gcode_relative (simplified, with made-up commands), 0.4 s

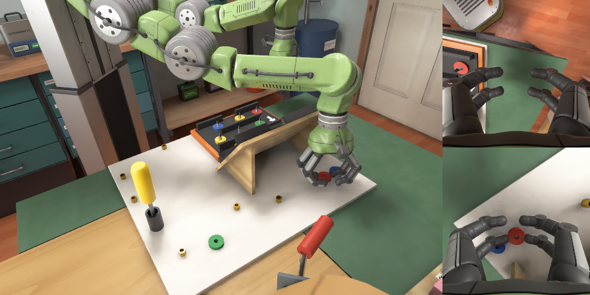R 672 -218 22, 5 -15 -99, -94 -34 0, 17, tips 18 -21 129, 18 12 128, -18 21 130, -18 -21 130. L 507 166 94, 0 0 -100, 51 86 0, 39, tips 18 28 131, 18 -28 131, -18 -28 131, -18 28 131. Base. Camera 636 -791 529, -29 76 -59, 95 31 -7

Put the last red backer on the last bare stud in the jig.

T1 G91 G1 X0.7 Y-1.3 Z24.1 A0.0 B0.0 C0.0 S16.7
T2 G91 G1 X0.0 Y0.0 Z0.0 A0.0 B0.0 C0.0 S39.1
